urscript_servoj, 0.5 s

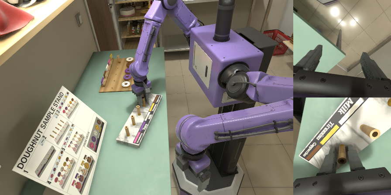R joints 148 -11 24 115 1 -37 108, 413 -73 58, 0 0 -100, 91 41 0, 30. L joints 31 125 146 127 89 89 -172, 334 440 171, 0 0 -100, -34 94 0, 94. Torso joints 777. Base. Camera 472 741 780, -7 -76 -65, -98 18 -10
servoj([2.5808, -0.1891, 0.4250, 2.0104, 0.0245, -0.6386, 1.8896]) # right
rq_move(173) # right
servoj([0.5496, 2.1801, 2.5460, 2.2153, 1.5533, 1.5586, -3.0022]) # left
rq_move(0) # left
set_torso([0.777])
set_base([0.000, 0.000, 0.0000])

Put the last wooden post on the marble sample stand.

servoj([2.7144, 0.0219, 0.3966, 2.0572, -0.0564, -0.8280, 1.6624]) # right
rq_move(156) # right
servoj([0.5446, 2.1769, 2.5527, 2.2144, 1.5511, 1.5614, -2.9989]) # left
set_base([0.000, 0.000, 0.0003])
